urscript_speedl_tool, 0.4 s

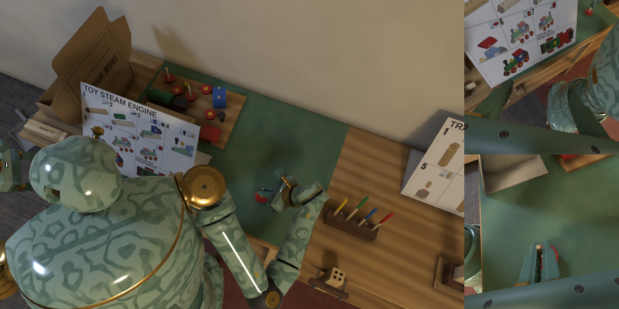R 87 1068 416, -60 71 37, 52 -1 86, 5. L -544 913 418, 67 70 24, 34 0 -94, 84. Base. Camera 1131, -1 89 46, 100 1 0

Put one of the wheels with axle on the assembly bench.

speedl(in_tool([-0.016, 0.000, 0.030, -0.01, -0.02, 0.01]), a=5) # right
rq_move(255) # right
speedl(in_tool([0.000, 0.000, 0.000, 0.00, 0.00, 0.00]), a=5) # left
rq_move(60) # left
set_base([0.000, 0.000, 0.000])
